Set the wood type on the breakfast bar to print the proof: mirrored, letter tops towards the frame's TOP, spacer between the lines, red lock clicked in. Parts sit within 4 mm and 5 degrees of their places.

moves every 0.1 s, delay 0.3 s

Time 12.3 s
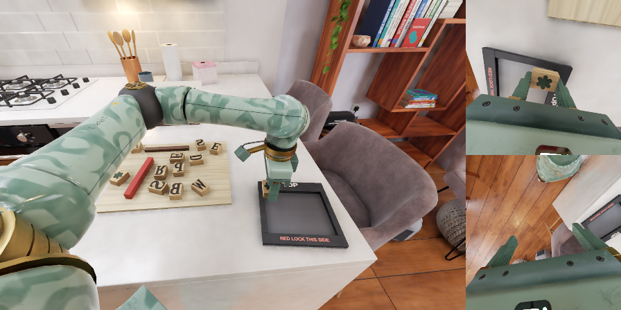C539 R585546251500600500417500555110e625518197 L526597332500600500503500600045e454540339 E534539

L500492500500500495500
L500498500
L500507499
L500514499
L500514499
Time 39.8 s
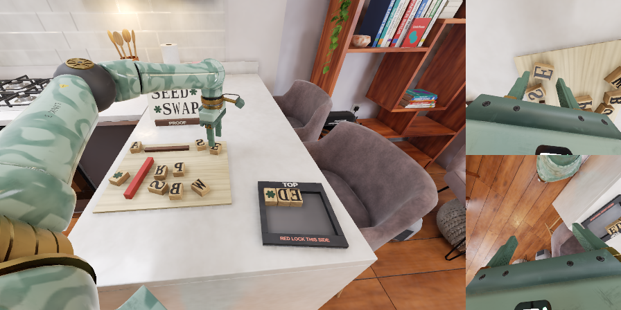C539 R585546251501600500417500555110e625518197 L485593386500600500470500404053e433529336 E534539

L499513500
L500511500
L500509499
hold
L499501500
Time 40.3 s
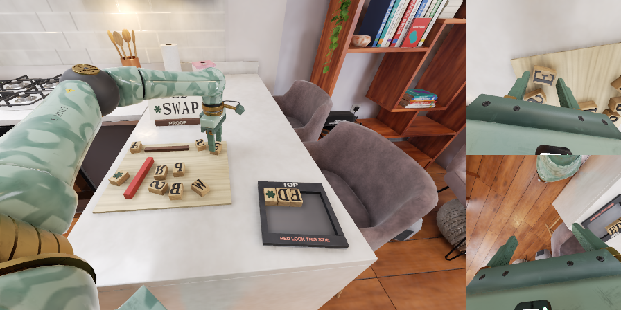C539 R585546251501600500417500555110e625518197 L485600386500600500471500404053e434532337 E534539

hold
hold
L500499499500500500460
L500499499500500500460
L500499500500500500460
L500499500500500500490
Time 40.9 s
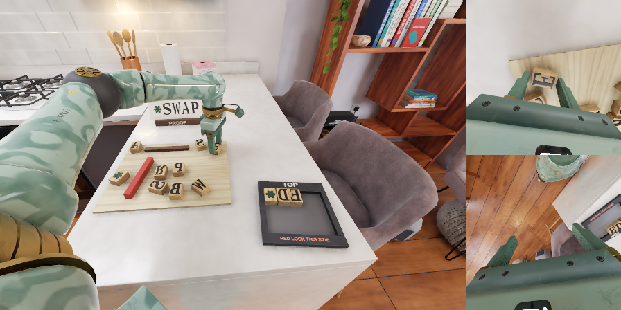C539 R585546251501600500417500555110e625518197 L485601386500600500471500404053e434533337 E534539

L500498499500500500490
L501487499501500500490
L503474497501501500500
L512464489500510500500
L523461480499521500500
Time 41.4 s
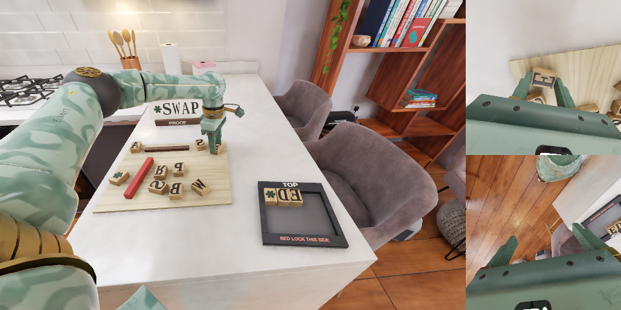C539 R585546251501600500417500555110e625518197 L485601386500600500471500404045e434533337 E534539

L532470473499534501500
L537484469500545500500
L538494467500549500500
L538499468499550500500
L537502469499550500500
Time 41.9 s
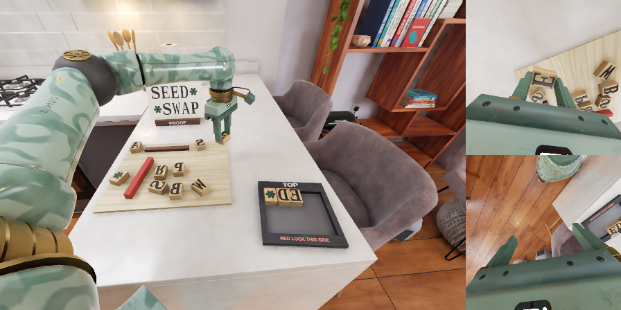C539 R585546251501600500417500555110e625518197 L495584378500600500443500418045e436526336 E534539

L536504469500549499500
L535504470500549499500
L534504471499550500500
L534505471499550500500
L535506470500549499500
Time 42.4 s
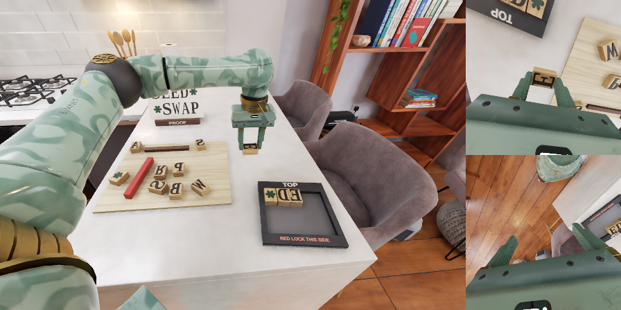C539 R585546251501600500417500555110e625518197 L518584359500600501400500509045e450529338 E534539

L535506470500549499500
L536507469500550500500
L537509468500548500500
L536512469500543499500
L527513476500528499500
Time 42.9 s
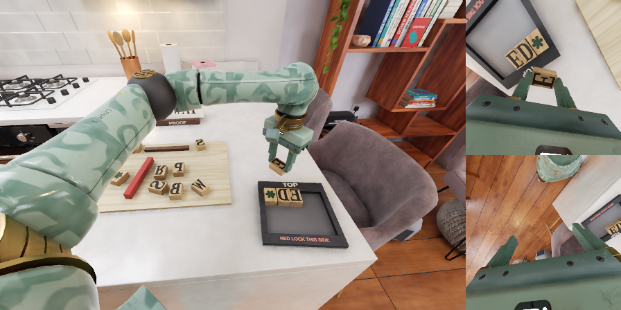C539 R585546251501600500417500555110e625518197 L535587345500600500443500582045e463535338 E534539

L517513485501512499500
L508508493
L502502498500501500500
hold
hold
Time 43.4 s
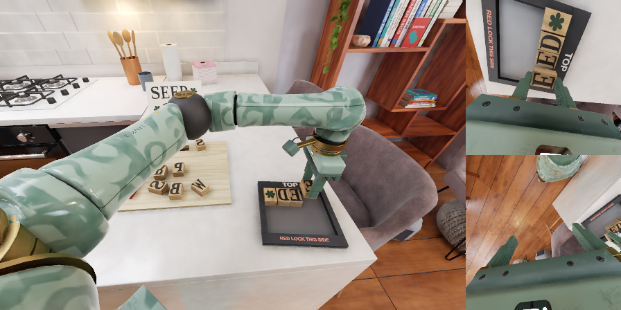C539 R585546251501600500417500555110e625518197 L552594331500600501503499600045e480543333 E534539

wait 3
L499499500
hold
hold
L500501500500500498500
L500504500500500497500
L499510499
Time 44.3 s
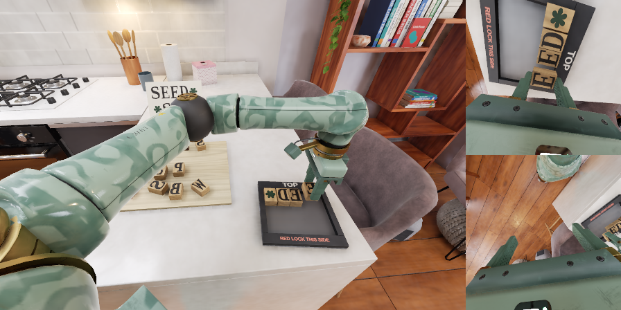C539 R585546251500600500417500555110e625518197 L552594331500600501504499600045e480543333 E534539

L499514499
L500514500
L499511500
L495508501
L493504504
